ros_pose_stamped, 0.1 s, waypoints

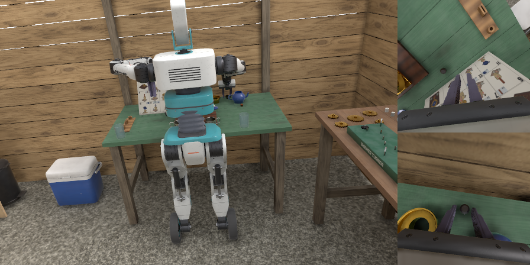R 733 -265 767, 50 0 -87, 0 -100 0, 45. L 540 300 897, 0 0 -100, 50 86 0, 19. Base. Camera -1606 -115 1619, 89 4 -45, 0 -100 -10
right_pose: {position: {x: 0.7326, y: -0.2647, z: 0.7670}, orientation: {x: 0.967, y: 0.000, z: 0.256, w: 0.000}}
right_gripper: {position: 0.0445}
left_pose: {position: {x: 0.5401, y: 0.2997, z: 0.8974}, orientation: {x: -0.261, y: -0.965, z: 0.001, w: 0.001}}
left_gripper: {position: 0.0187}
base: {forward: 0.0000, left: 0.0000, turn_left: 0.000}

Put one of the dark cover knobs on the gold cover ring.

right_pose: {position: {x: 0.7343, y: -0.2651, z: 0.7650}, orientation: {x: 0.967, y: 0.007, z: 0.255, w: 0.004}}
left_pose: {position: {x: 0.5397, y: 0.2993, z: 0.8976}, orientation: {x: -0.261, y: -0.965, z: 0.001, w: 0.001}}
base: {forward: 0.0000, left: -0.0001, turn_left: 0.000}
